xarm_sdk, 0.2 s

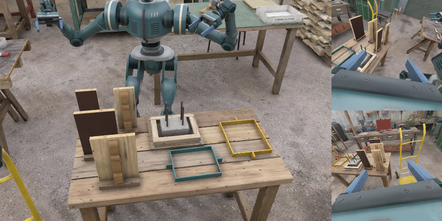R 372 -470 429, 84 45 -28, 50 -86 10, 110. L 320 326 449, 54 -72 -43, -81 -59 -3, 110. Base. Camera 1763 405 1063, -77 -13 -62, -16 99 -1
right.set_servo_cartesian([372.2, -470.0, 428.9, 160.7, -72.6, 48.5])
right.set_gripper_position(850)
left.set_servo_cartesian([320.3, 325.7, 449.3, -175.7, -64.7, -57.7])
left.set_gripper_position(850)
base.move(0.0, 0.0, 0.0)

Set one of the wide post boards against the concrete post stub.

right.set_servo_cartesian([372.2, -469.8, 429.2, 160.7, -72.6, 48.5])
left.set_servo_cartesian([320.2, 325.9, 449.4, -175.7, -64.7, -57.7])
base.move(55.3, 18.1, -2.7)
